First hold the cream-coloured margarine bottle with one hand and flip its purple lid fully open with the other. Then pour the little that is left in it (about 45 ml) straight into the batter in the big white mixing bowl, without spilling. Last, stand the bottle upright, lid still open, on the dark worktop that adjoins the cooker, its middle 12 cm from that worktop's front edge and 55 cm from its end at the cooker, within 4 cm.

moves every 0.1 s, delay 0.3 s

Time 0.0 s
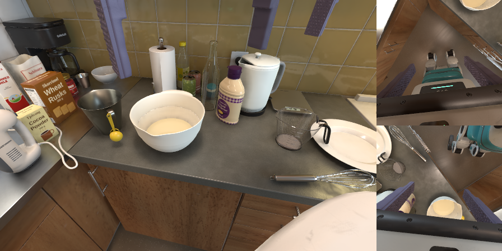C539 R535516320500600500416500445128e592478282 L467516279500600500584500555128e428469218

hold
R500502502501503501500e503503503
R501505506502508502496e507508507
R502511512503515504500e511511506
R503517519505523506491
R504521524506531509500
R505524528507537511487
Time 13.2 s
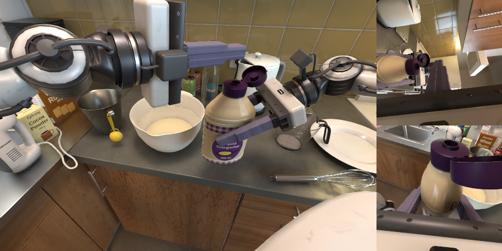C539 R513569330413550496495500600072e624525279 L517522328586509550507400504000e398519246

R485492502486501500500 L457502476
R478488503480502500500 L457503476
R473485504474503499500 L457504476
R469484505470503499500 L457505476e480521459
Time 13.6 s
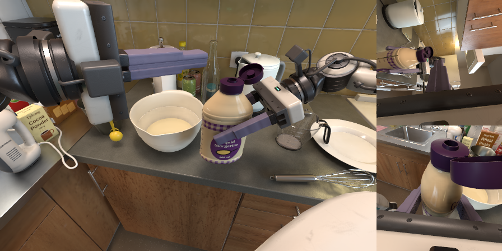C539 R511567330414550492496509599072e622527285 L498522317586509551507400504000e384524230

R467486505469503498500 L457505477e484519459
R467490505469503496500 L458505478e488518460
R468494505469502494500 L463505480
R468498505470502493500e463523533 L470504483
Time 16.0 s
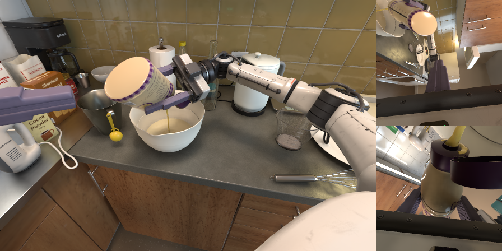C539 R465552345416508446551545427072e575553329 L462526297586509550508400504000e372539197

hold
R500499501499500500500
hold
hold
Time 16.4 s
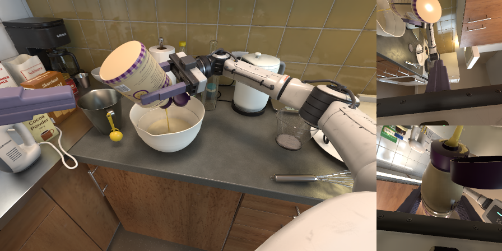C539 R464550348415505447552530420072e573552330 L462526297586509550508400504000e372539197

hold
hold
hold
hold
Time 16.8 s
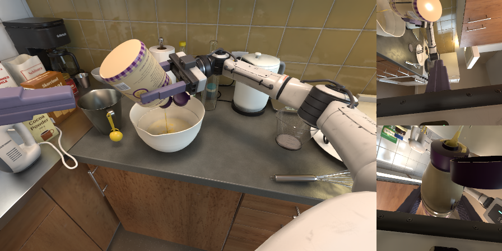C539 R464550348415505447552530420072e573552330 L462526297586509550508400504000e372539197

hold
hold
hold
hold
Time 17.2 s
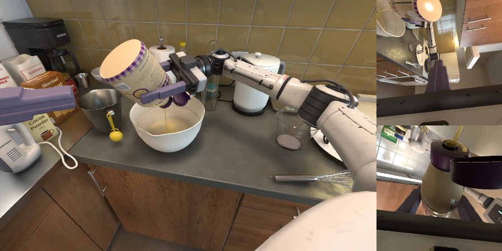C539 R464550348415505447552530420072e573552330 L462526297586509550508400504000e372539197

hold
hold
hold
hold
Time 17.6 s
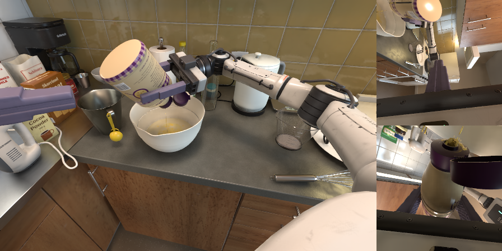C539 R464550348415505447552530420072e573552330 L462526297586509550508400504000e372539197

hold
hold
hold
hold
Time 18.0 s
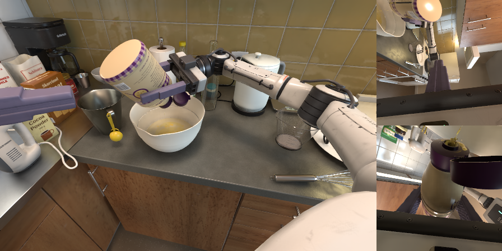C539 R464550348415505447552530420072e573552330 L462526297586509550508400504000e372539197

hold
hold
hold
hold
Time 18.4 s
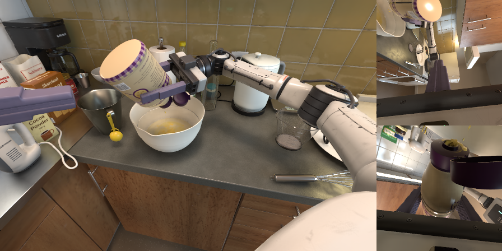C539 R464550348415505447552530420072e573552330 L462526297586509550508400504000e372539197

hold
hold
hold
hold
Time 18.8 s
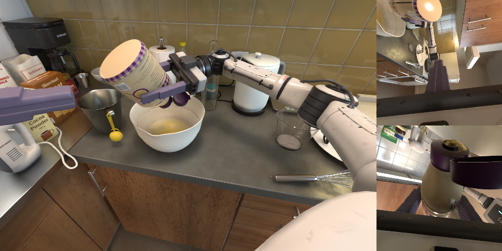C539 R464550348415505447552530420072e573552330 L462526297586509550508400504000e372539197

hold
hold
hold
hold
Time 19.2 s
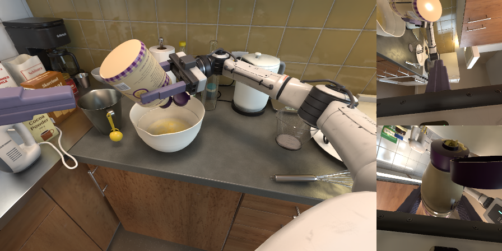C539 R464550348415505447552530420072e573552330 L462526297586509550508400504000e372539197

hold
hold
hold
hold
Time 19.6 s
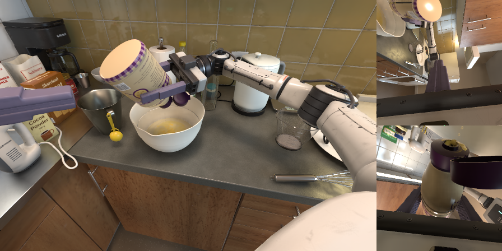C539 R464550348415505447552530420072e573552330 L462526297586509550508400504000e372539197

hold
hold
hold
hold
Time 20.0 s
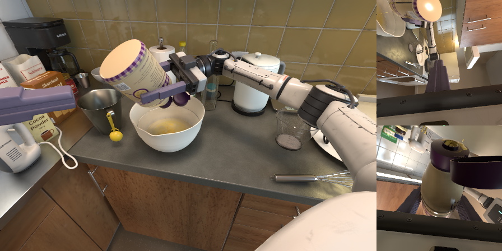C539 R464550348415505447552530420072e573552330 L462526297586509550508400504000e372539197

R501502497503500501500
R503504494508499503500
R506508489514498506500
R508511485519498508500
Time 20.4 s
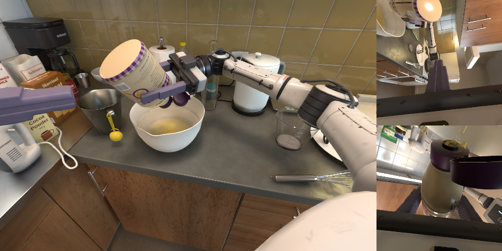C539 R464550348415505447552531420072e573552330 L462526297586509550508400504000e372539197

R509511482524497510500
R511510482528496512500
R511509483530496512500
R511506486530495513500e516496493
